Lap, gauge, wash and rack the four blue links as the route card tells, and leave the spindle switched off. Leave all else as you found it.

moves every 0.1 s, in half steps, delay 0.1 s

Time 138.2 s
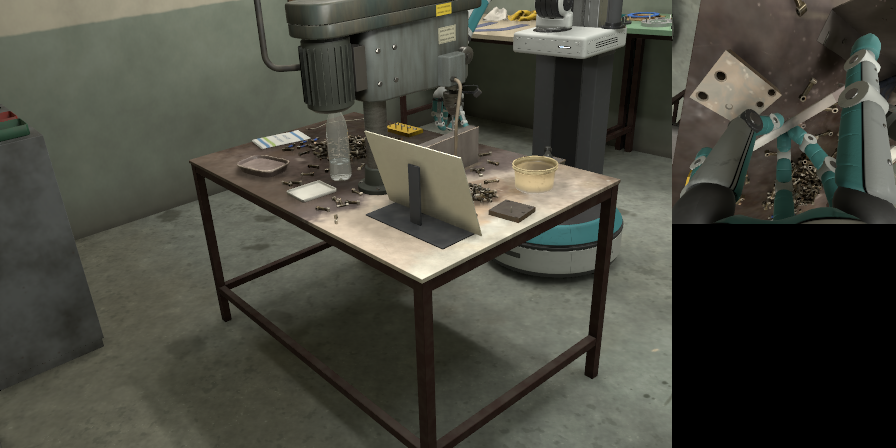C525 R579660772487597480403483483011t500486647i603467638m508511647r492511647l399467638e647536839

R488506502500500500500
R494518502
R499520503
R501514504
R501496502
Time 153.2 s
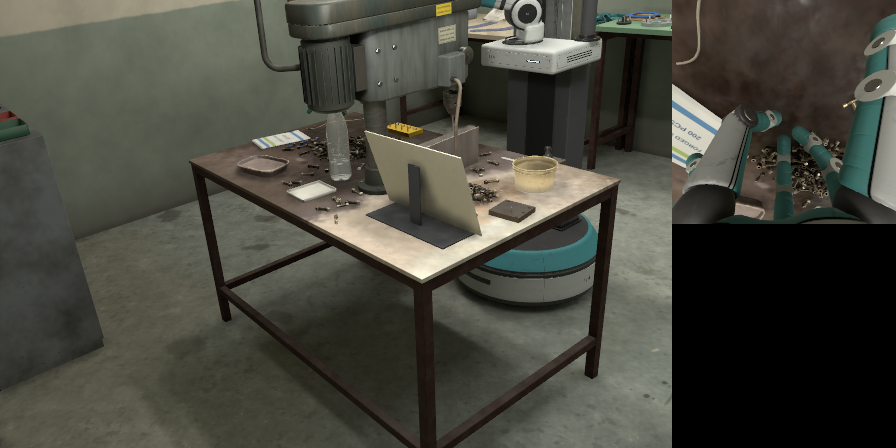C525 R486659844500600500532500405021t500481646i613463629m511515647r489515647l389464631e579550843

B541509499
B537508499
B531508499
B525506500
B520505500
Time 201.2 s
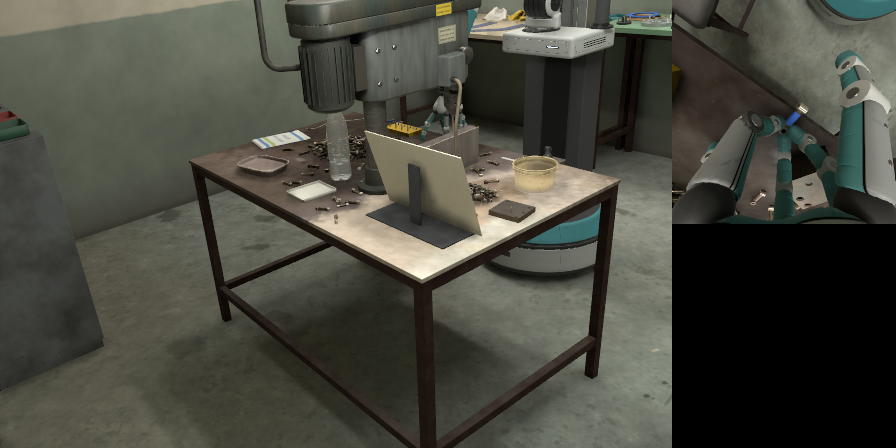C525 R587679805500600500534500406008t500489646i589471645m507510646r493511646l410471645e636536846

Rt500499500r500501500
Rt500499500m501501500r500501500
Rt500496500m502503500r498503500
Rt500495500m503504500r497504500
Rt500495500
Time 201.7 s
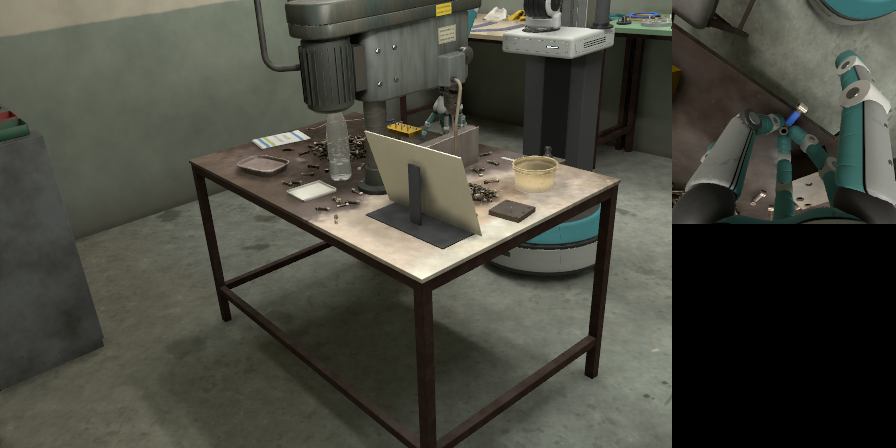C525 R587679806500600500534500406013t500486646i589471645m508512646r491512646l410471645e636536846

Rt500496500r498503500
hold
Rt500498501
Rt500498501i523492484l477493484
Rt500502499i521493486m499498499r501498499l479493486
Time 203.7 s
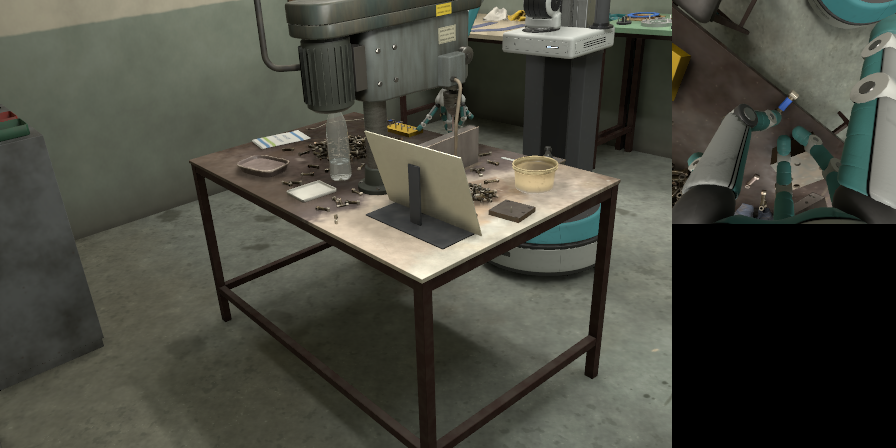C525 R589670802500600500542500409023t500480647i613463629m512516646r489515647l390465632e639531847

R564460438500452500500
R570474438502446499500
R577494440500440500500
R582512443499436498500
R581518445499430498500
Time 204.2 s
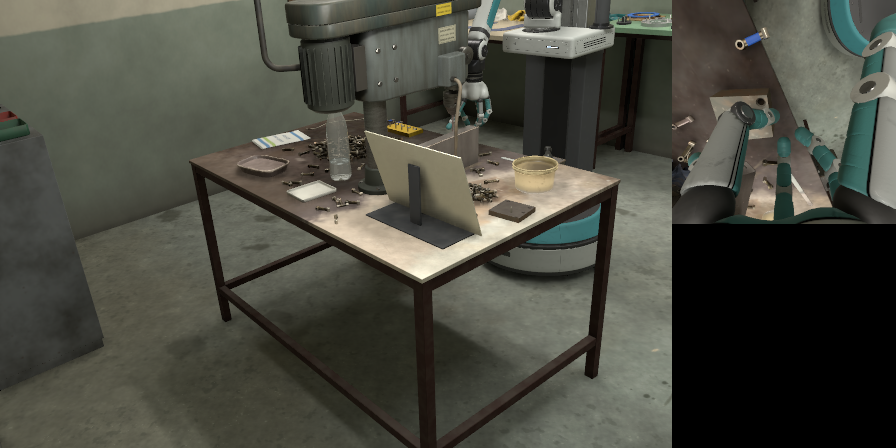C525 R609664785499600500581501441028t500478647i613463629m513518646r487518647l390465632e650526841

R576518443497426499500
R573512441497426499500
R573506441498430501500
R579500441498446501500
R584496442500460500500
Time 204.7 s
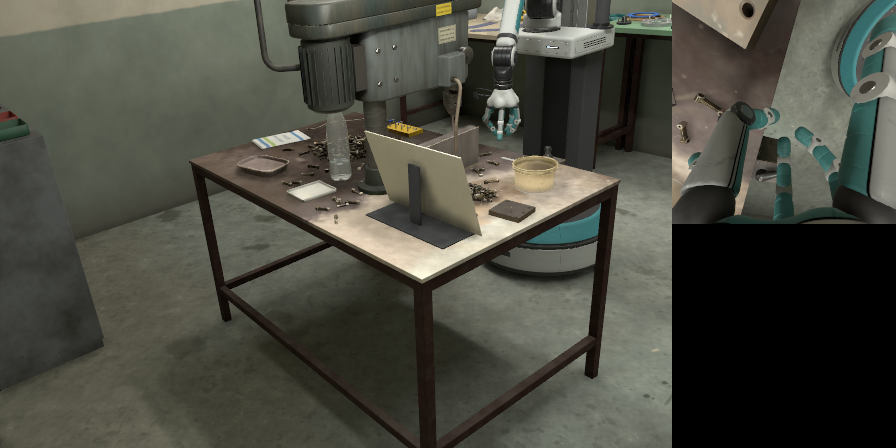C525 R628668770500600500600500500029t500478647i613463629m513518646r487518647l390465632e660530831

R589496444500466500500
R589496446499470498500
R584496448499472498500
R576496451500476500500
R558496465500482500500
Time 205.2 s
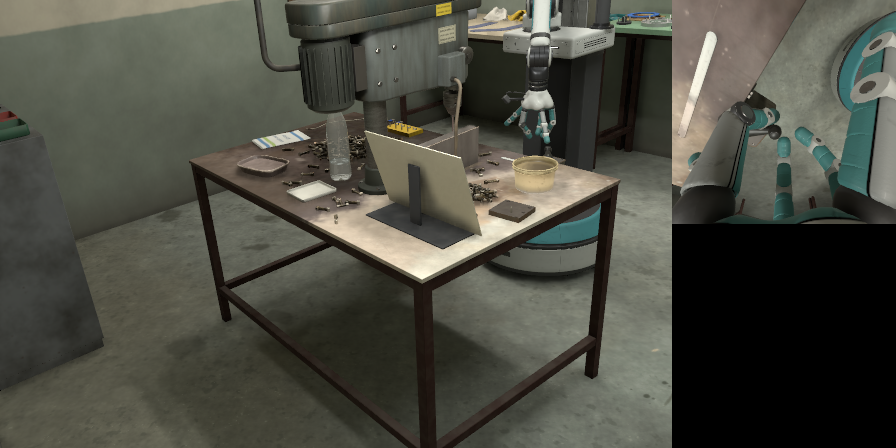C525 R651668754500600500595500533029t500478647i613463629m513518646r487518647l390465632e673533824

R538496481497488499500
R516496492497494499500
hold
hold
hold
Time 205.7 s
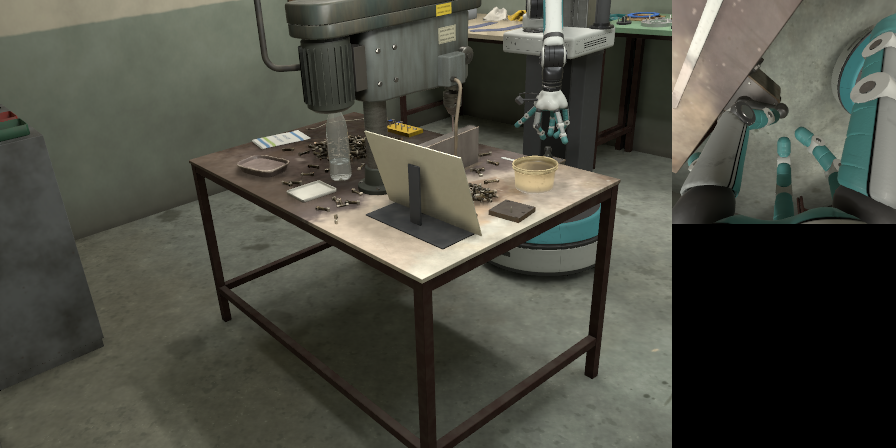C525 R661668748500600500591500542029t500478647i613463629m513518646r487518647l390465632e677535821

R500508500
R497522499
R497534497
R497538497
R500536500
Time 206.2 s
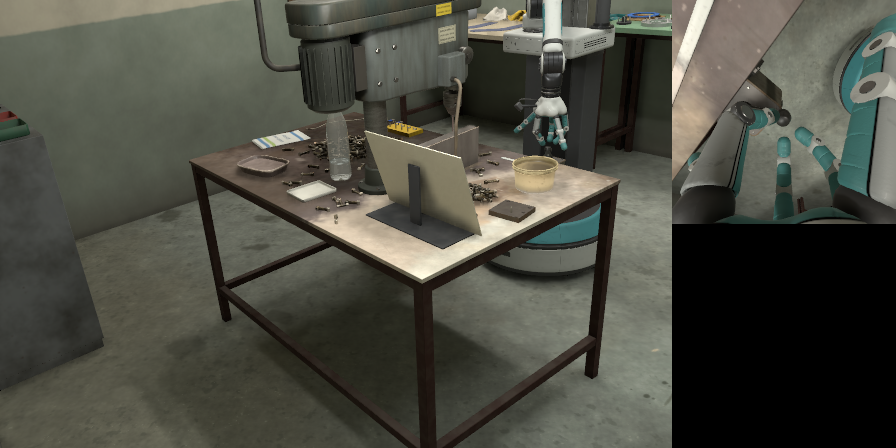C525 R660673747500600500591500542029t500478647i613463629m513518646r487518647l390465632e677538819

R501526502
R501512502
hold
hold
Rt500502500m499499500r501499500l497499497
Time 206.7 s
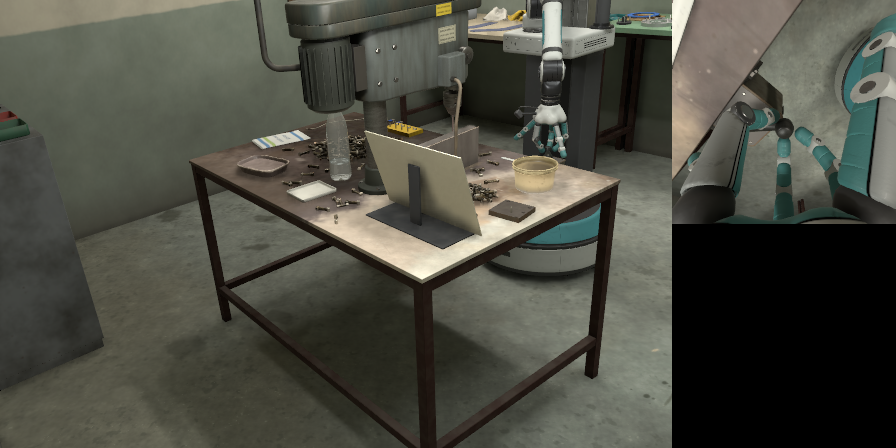C525 R660679747500600500591500542029t500478647i613463629m513518646r487518647l390465632e676542817

R501500502t500505500m497496500r503496500
Rt500505500
Rt500504500m497496500r503496500
Rt500504498i499500501m498497498r502497498l498499498
Rt500510494i496501504m495493495r505492495l501500500
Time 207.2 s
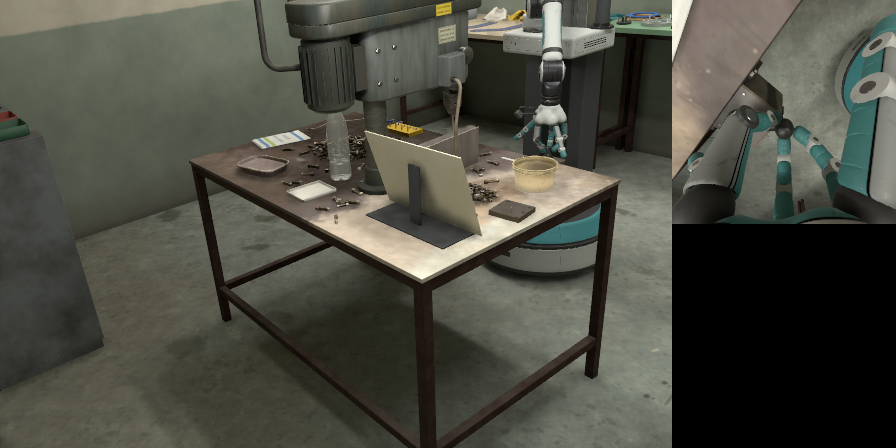C525 R660679747500600500591500542022t500481647i613463629m511516647r489516647l390465632e676543817

R499498503t500512492i493503507m493491493r507491493l504501503
R493498504t500511493i493503506m494492494r506492494l506502505
R485496505t500511493i492503506m494491494r507491493l504501503
R474496505t500513492i494502504m492489493r508488492l502501502
R463496502t500514492m491486491r511484490l501500501
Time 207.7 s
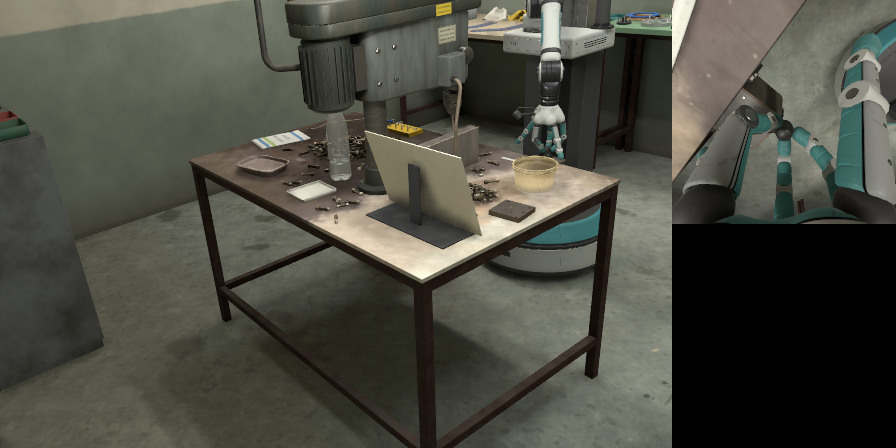C525 R658679748500600500591500542020t500485644i601467639m510516646r489517647l399467639e676543817

R457496498t500514491i501500500m489485489r511481487l501500500
R459496493m487486488r510480487
R467496490m484488489r506479488
R475496489t500513492i501499499m483490489r504477488
Rt500514492i499500501m481491490r502476488
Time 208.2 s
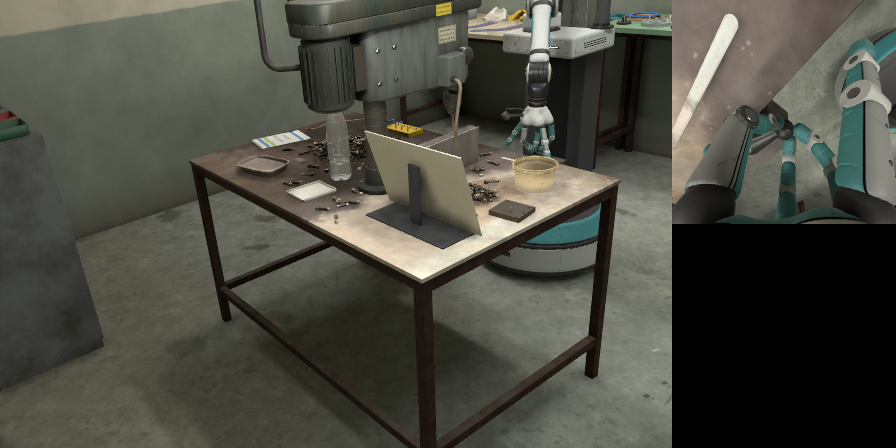C525 R648679746500600500591500542017t500486643i600468640m514510644r496518645l404469643e671545817

R503498501t500511494m490492494r505484491l496499498
Rt500504498i499500500m496498498r501494497l498500499
Rt500500499i501500500m501501500r500501500l499500500
Rt500499500
Rm500501500r499500500l501500501
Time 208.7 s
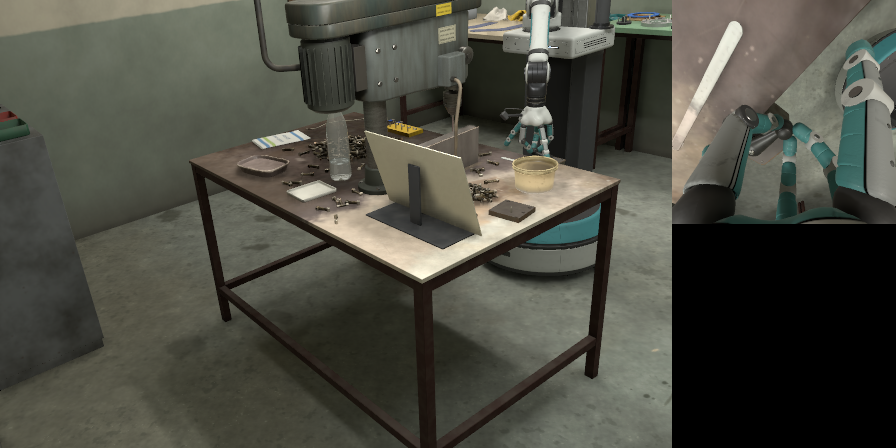C525 R648679746500600500591500542020t500485644i599468641m515510645r496520645l403469642e670546817

Rt500499500r498500500l502500501
Rt500498500i502499498m499503500r497500500l498499498
R503494501r496500500l497499498
R503484501m498503500
R501466502r499500500
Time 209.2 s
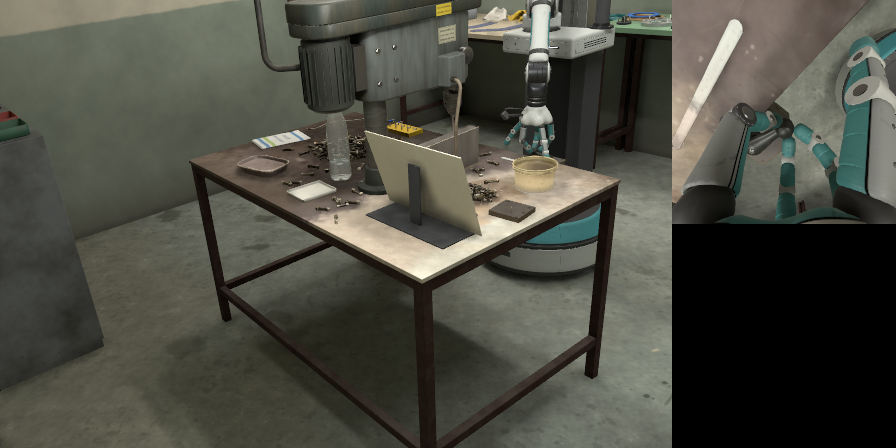C525 R648678746500600500591500542023t500483644i601468639m515512645r493520645l406469644e670545817

R499452504t500498501i505499497m499502501r498499501l493498495
R499452504t500497502i507498495m500503501r497499501
R501464502t500496502i508497493m500503501r496498501l490497492
R501480502t500497502i505498495m500503501l492497494
Rt500498501r498499500l493497494
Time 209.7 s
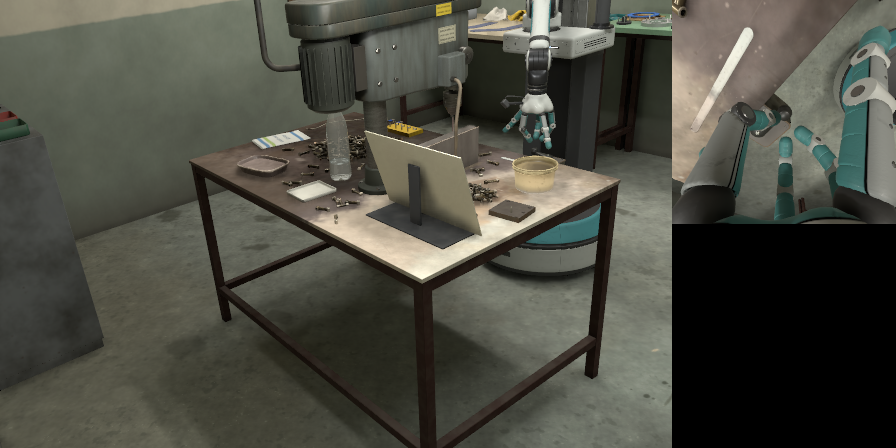C525 R649668746500600499591500542026t500480646i607465634m514516646r489519646l399467639e671539820

Ri505498495l490497491
Rt500499500r499500500
Rl492498493
Ri505498495
Rl494498494
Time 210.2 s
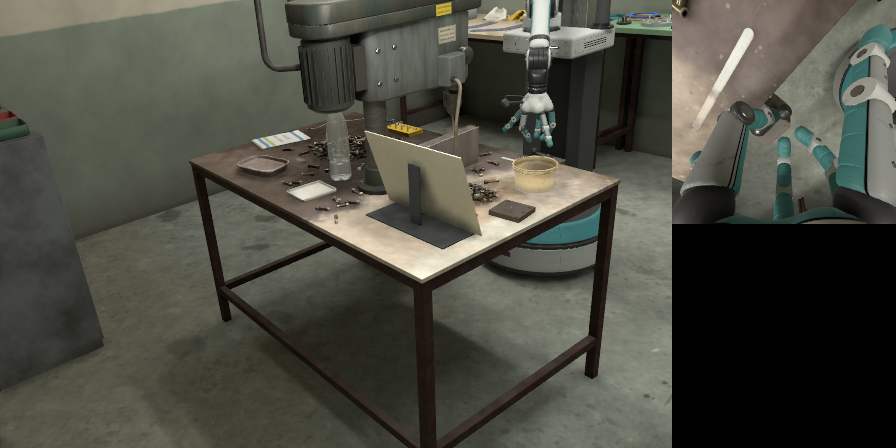C525 R649668746500600500591500542028t500478646i608465634m514517646r487518646l392465634e671538820

Rl496499496
Ri502500498l497499497
Ri502500498l498499498
hold
Ri503499498l497499497
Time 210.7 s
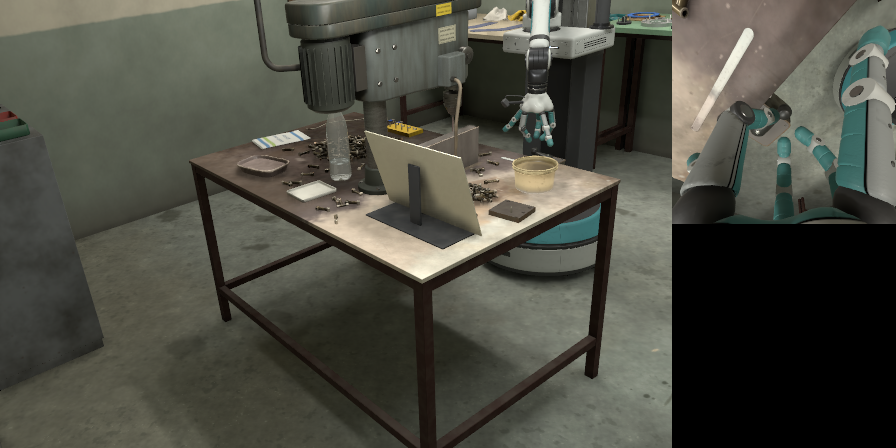C525 R649668746500600500591500542028t500478646i607465635m514517646r487518646l389464631e671538820

hold
Ri504499497
Ri505498496
hold
hold
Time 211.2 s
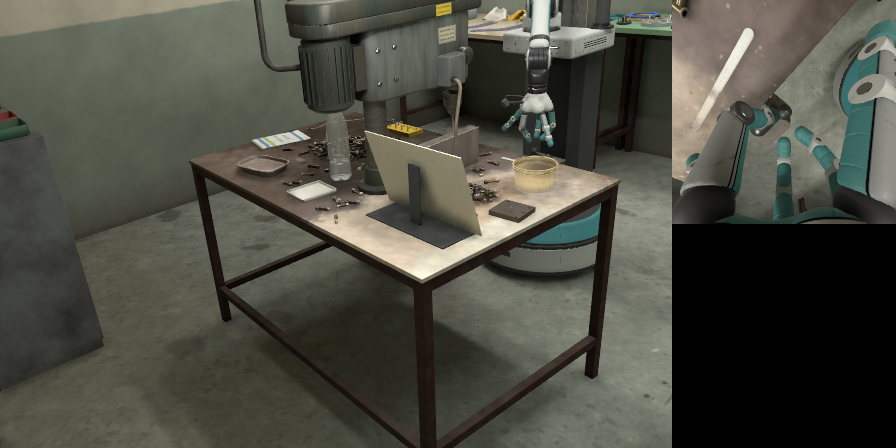C525 R649668746500600500591500542028t500478646i611464631m514517646r487518646l389464631e671538820

hold
hold
hold
hold
hold
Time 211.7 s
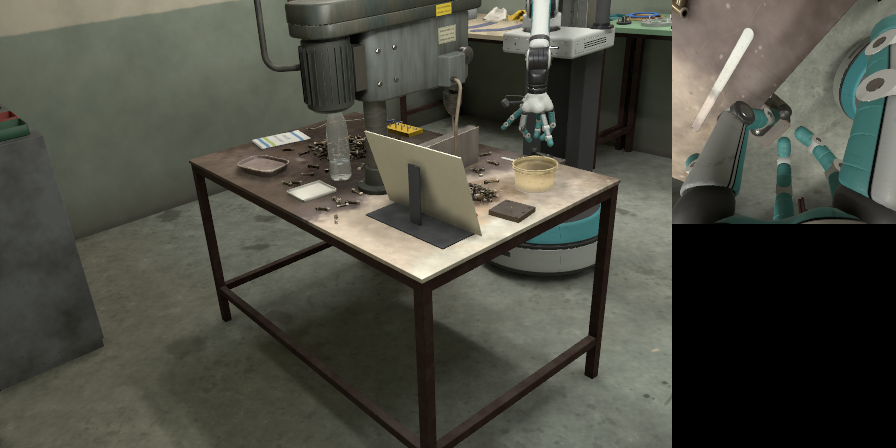C525 R649668746500600500591500542028t500478646i613463629m514517646r487518646l389464631e671538820

hold
hold
hold
hold
hold
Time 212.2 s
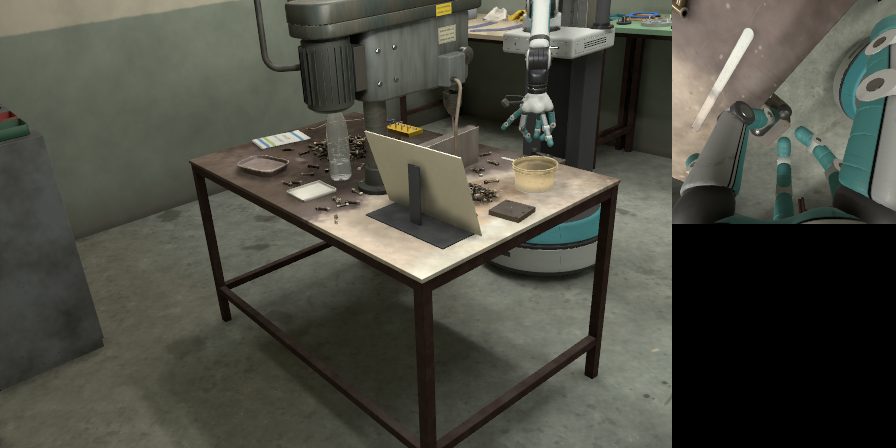C525 R649668746500600500591500542028t500478646i613463629m514517646r487518646l389464631e671538820

hold
hold
hold
hold
hold
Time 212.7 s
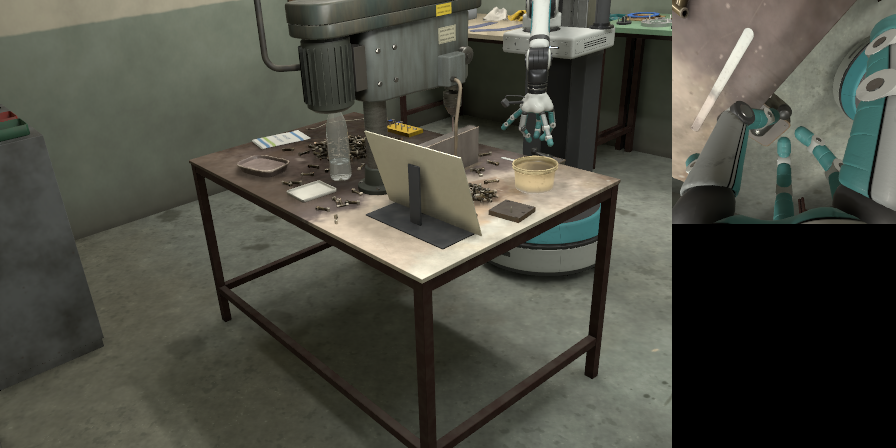C525 R649668746500600500591500542028t500478646i613463629m514517646r487518646l389464631e671538820

hold
hold
hold
hold
hold
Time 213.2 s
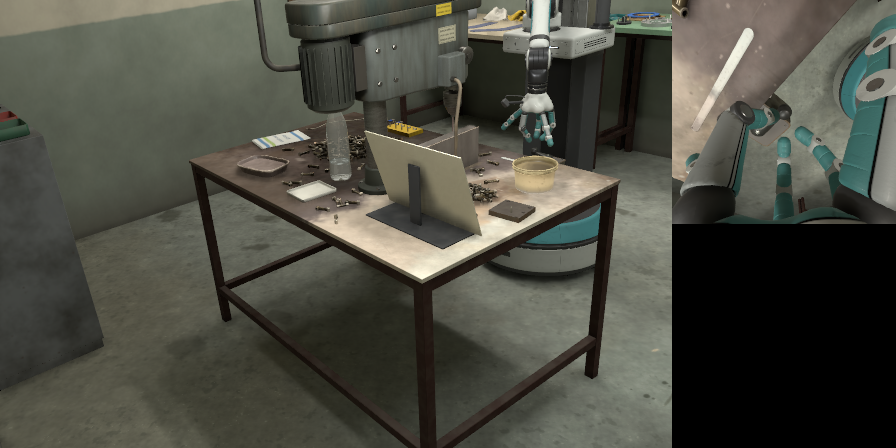C525 R649668746500600500591500542028t500478646i613463629m514517646r487518646l389464631e671538820

hold
hold
hold
hold
R501492502
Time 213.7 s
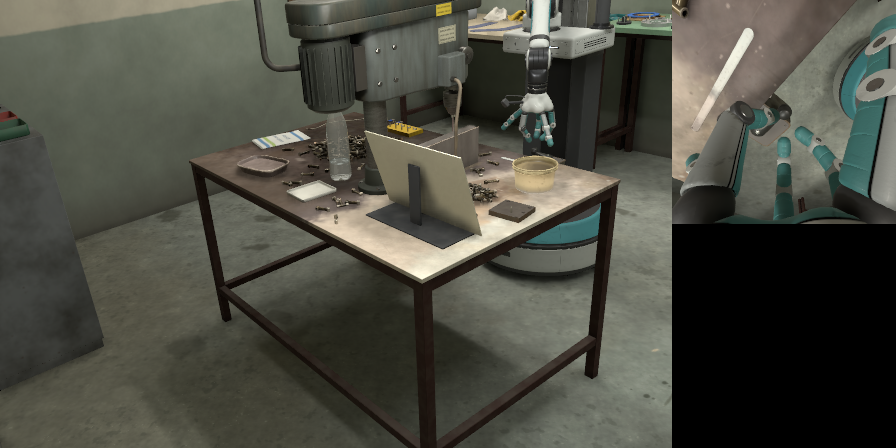C525 R649668746500600500591500542028t500478646i613463629m514517646r487518646l389464631e671538820

R501486502
R501480502
R501480502
R501482502
R501484504
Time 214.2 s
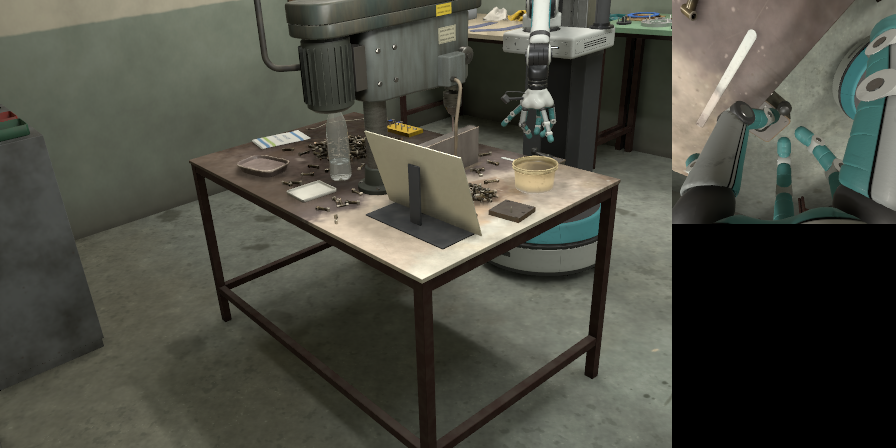C525 R649664746500600500591500542028t500478646i613463629m514517646r487518646l389464631e672537821

hold
R499496503
hold
hold
hold
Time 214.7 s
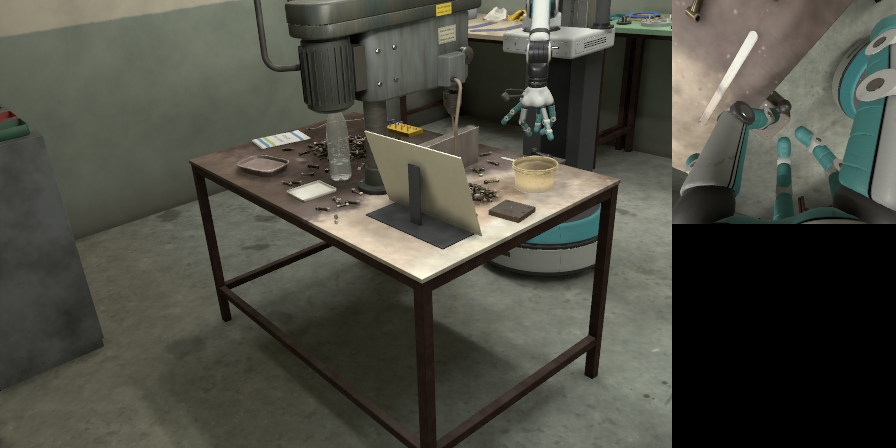C525 R648663746500600500591500542028t500478646i613463629m514517646r487518646l389464631e672535822

hold
hold
Rt500497501i499500501m501503501r498502501l499500499
Rt500483505i493502506m510515505r490514505l505501504
Rt500461506i484505512m524534506r476533506l514505510
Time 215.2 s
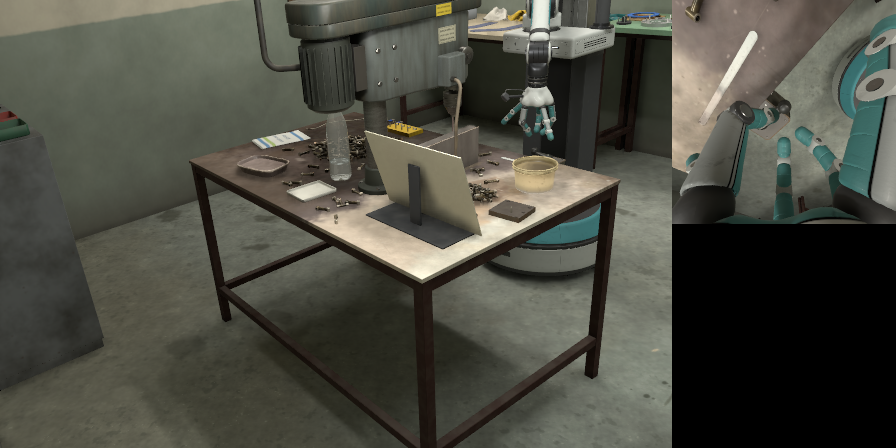C525 R648663746500600500591500542032t500476647i612463629m514519647r486519647l389464631e672535822

Rt500447502i477508515m533545501r467546501l521506513
Rt500453496i479507512m530542495r470542495l519506510
Rt500471494l509503504
Rt500484495l504502500
hold
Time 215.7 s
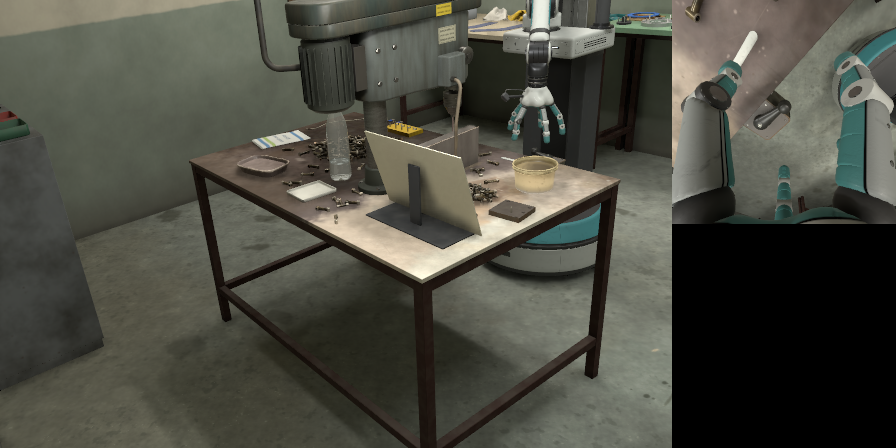C525 R648663746500600500591500542153t500416649i588471645m550568648r451568649l414472648e672536822

hold
Rt500499500
Rt500501500
hold
hold
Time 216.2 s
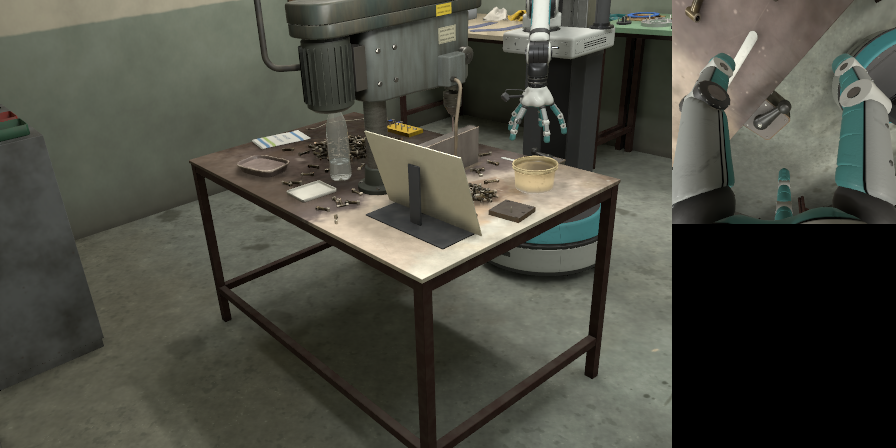C525 R648663746500600500591500542158t500409646i586472646m553573646r448573647l414473646e672536822

R500500506498514501500t500502500i497501500m499498500r501498500l503501500
R498504513494532502500t500506500i494502500m496495500r503495500l506502500
R493508522490556501500t500509500i491503500m495492500r505493500l509502500
R488510527485576499500t500510500i490503500m494492500r506492500l509503500
R487512530480588498500t500510500i490503500m494492500r506492500l510503500
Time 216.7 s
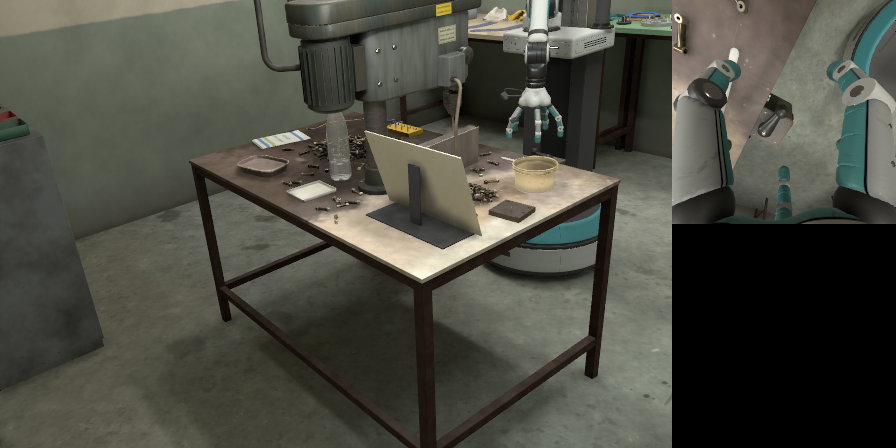C525 R647665749498600494599502511148t500417647i578475647m548566647r452566647l422475647e672533823

R486514532480592496500t500508500i490503500m494491500r506491500l510503500
R484512533478594493500t500506500i490504500m493491500r506491500l511503500
R484510533478594491500t500505500i489504500m493491500r507491500l511503500
R482510534477594487500t500506500i489504500m493491500r507491500l511504500
R481508532474592486500t500507500i489503500m493491500r507491500l511504500
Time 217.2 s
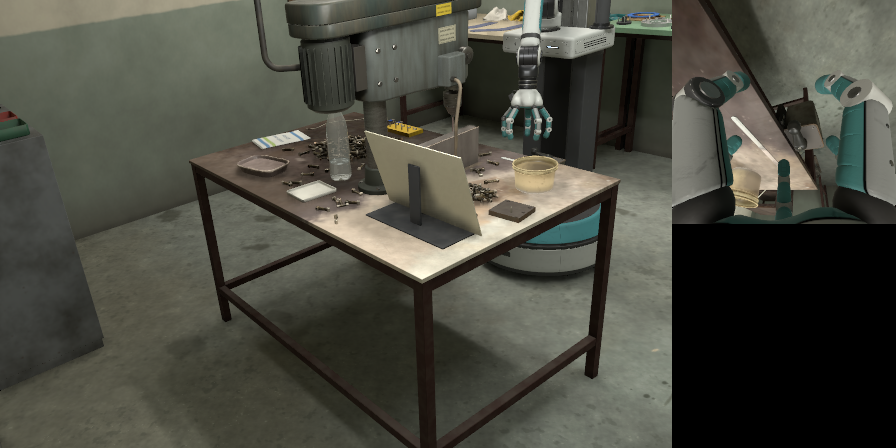C525 R643669757492597478571490430119t500429647i562480646m538553647r461553647l438479647e670527829

R481506530476582485500t500508500i489503500m493490500r507491500l511504500
R482504529478574486500t500509500i489504500m493490500r507490500l511504500
R482504529478574484500t500509500i489504500m493490500r507490500l511504500
R479504532472580480500t500509500i489504500m493490500r507490500l511504500
R476502536471580478500t500509500i489504500m493490500r507490500l511504500
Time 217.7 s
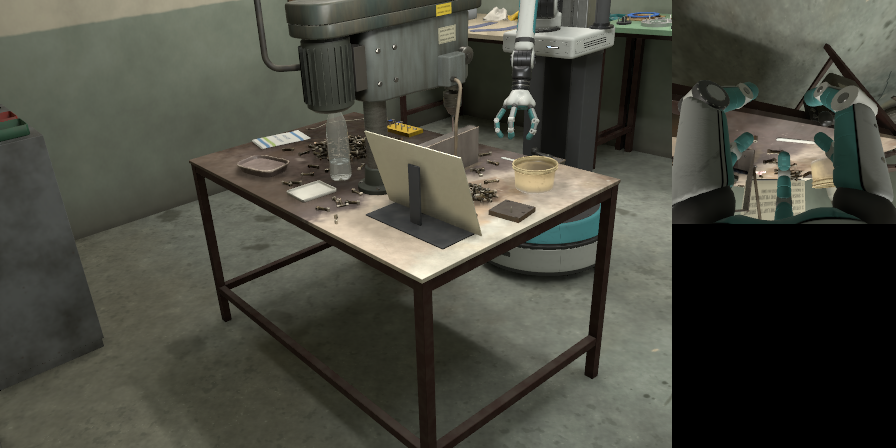C525 R637671764484592465500464407087t500442647i546485647m528539647r472539647l454485647e668524832

R477500533474570479500t500510500i489504500m493490500r507490500l512503500
R480500528477560482500t500510500i489503500m493490500r507490500l512503500
R479500530475562481500t500511500i489503500m493490500r507491500l512503500
R477498537468572475500t500511500i488503500m493490500r507491500l511504500
R472496543463580471500t500511500i488504500m493490500r507490500l511504500
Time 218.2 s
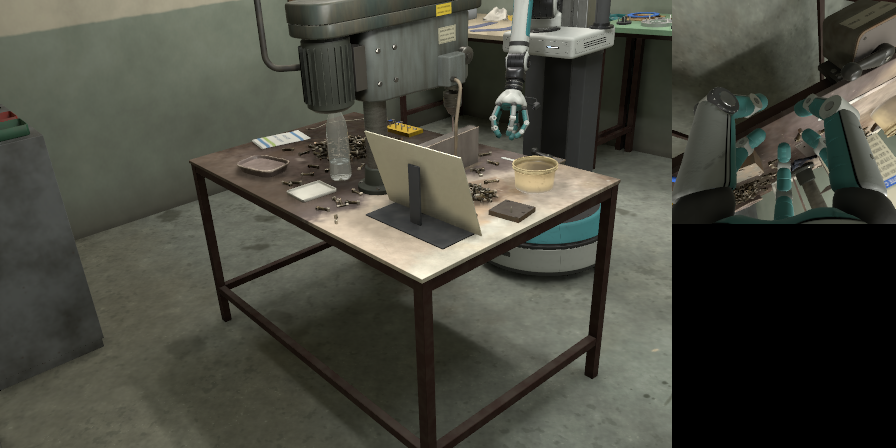C525 R632671771476587456443451434057t500456647i532490647m519526647r481527647l469490647e664523835

R469496544460582469500t500511500i493502500m497495500r504495500l505502500
R469496546458580470500t500511500i495502500m497496500r504495500l506502500
R468496549457578468500t500511500i496501500
R467494551456576469500t500506500i498501499m498498499r501498499l502501499
R467492553453574467500t500506497i490504495m494491495r506491495l510503495
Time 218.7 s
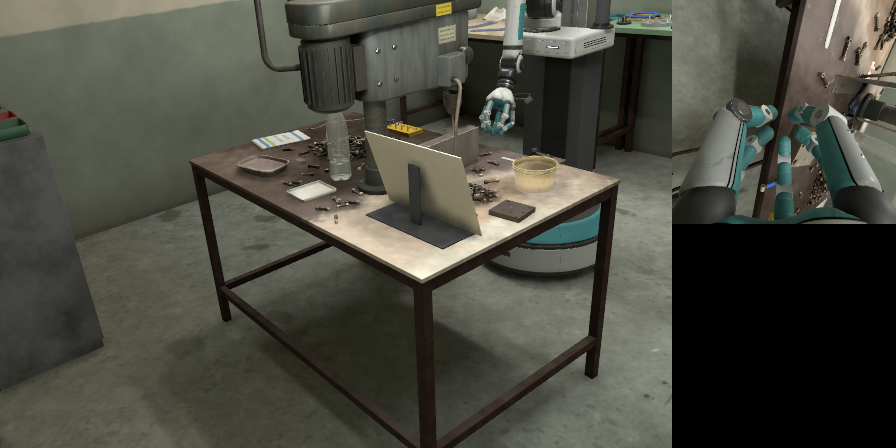C525 R622670784462576447407468520029t500475647i520493647m512517647r488517647l480493647e659523838

R466492556451572468500t500501500i499500500m499499500r500499500l501500500
R464494557449570469500t500503501m501501501r499501501
R465492558449570469500t500504499i496501498m497497498r503496498l504501498
R464490561447568469500t500500501i502500501m501502501r499502501l498500501
R465490565445564470500t500501500
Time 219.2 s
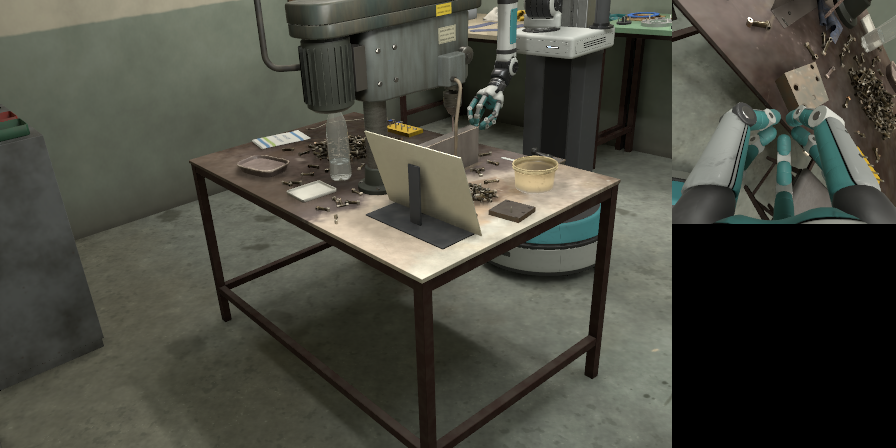C525 R613668798448565445436513576021t500479646i517494646m510514646r489514646l483494646e651526840

R464490567444562471500i504499502
R466494562445558476500
R471506552455548479500
R476522534468532486500
R482538515481516494500
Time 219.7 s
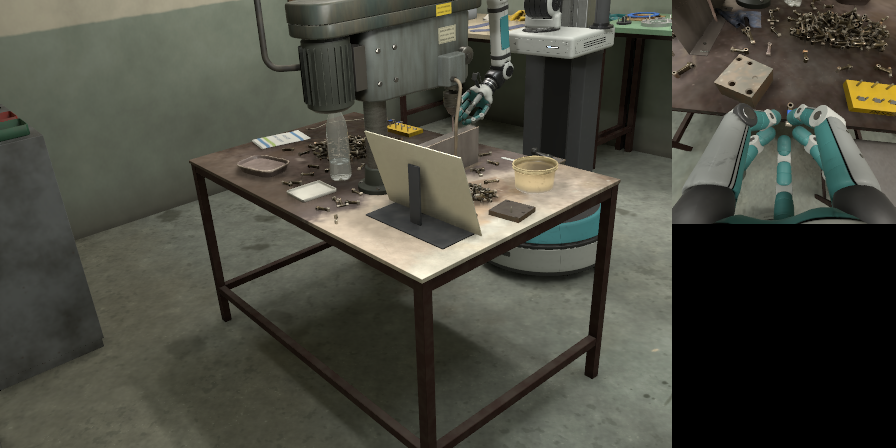C525 R602667815433553448494565575023t500480646i519494647m511516647r489516647l481494647e641531844

R489542504493506498500
R494534500
R497518499
R500506500
hold
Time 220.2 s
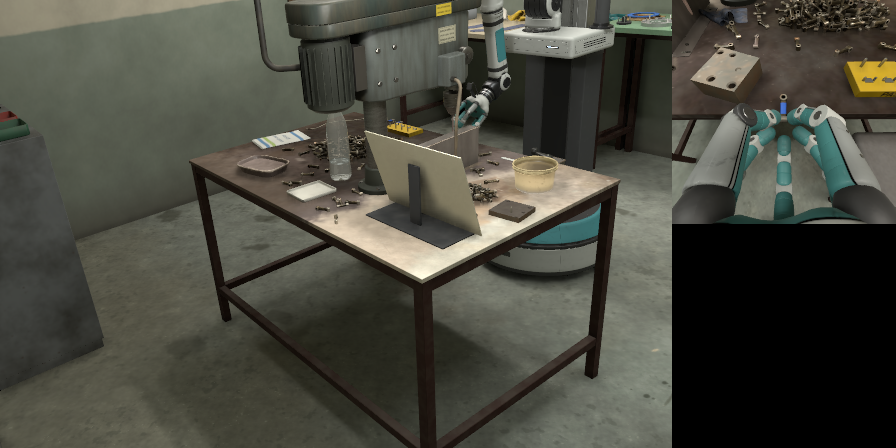C525 R599676815431551449498569572023t500480646i519494647m511516647r489516647l481494647e635542841

hold
hold
hold
hold
hold
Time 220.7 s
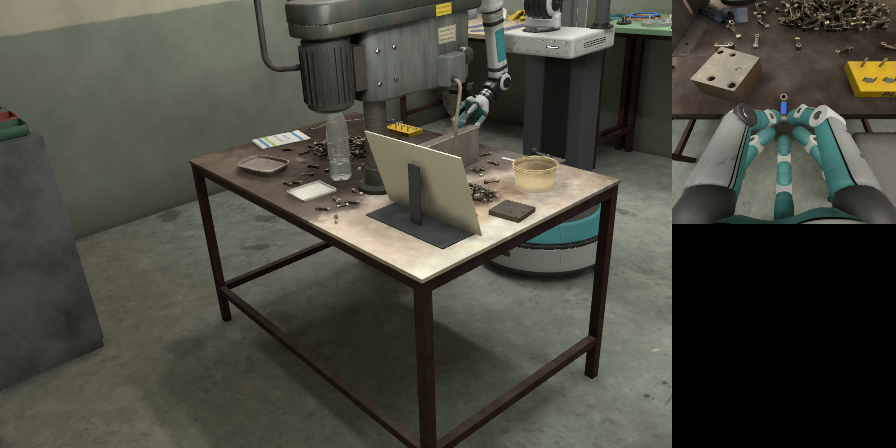C525 R599676815431551449498569572023t500480646i519494647m511516647r489516647l481494647e635542841

hold
hold
hold
hold
hold
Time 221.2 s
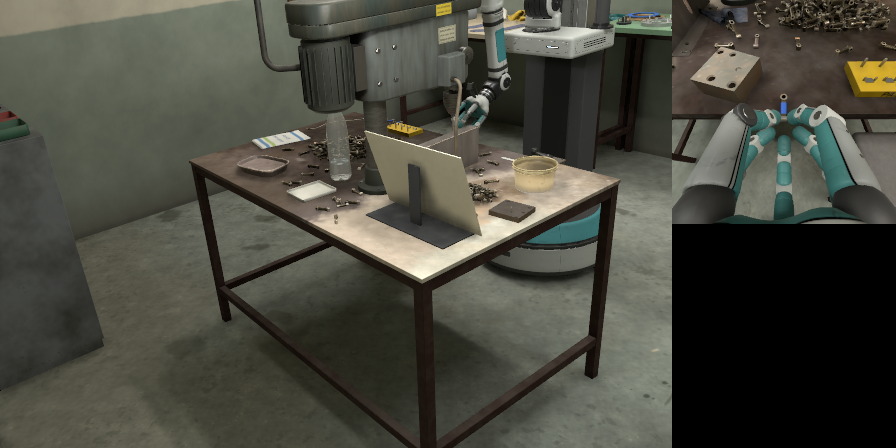C525 R599676815431552449498569572023t500480646i519494647m511516647r489516647l481494647e635542841

hold
hold
R495506498
R489514493
R483520489500502500500
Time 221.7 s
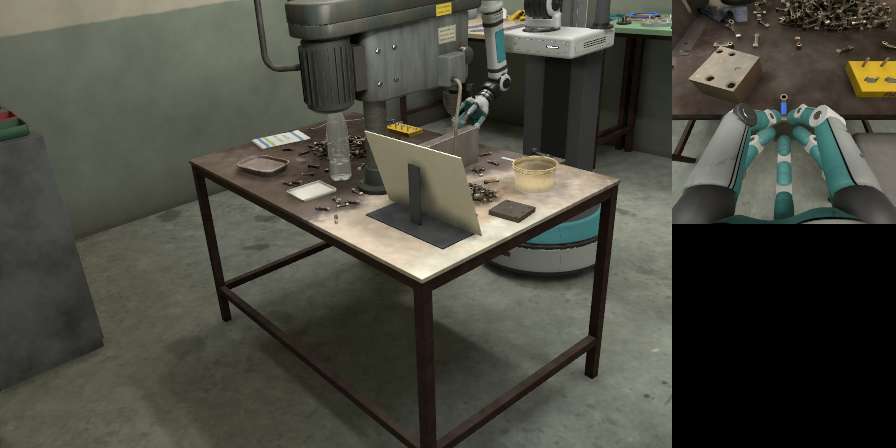C525 R599676815431551449498569572023t500480646i519494647m511516647r489516647l481494647e635543841

R481522487
R483516489
R487508494
R493502498
R498500501
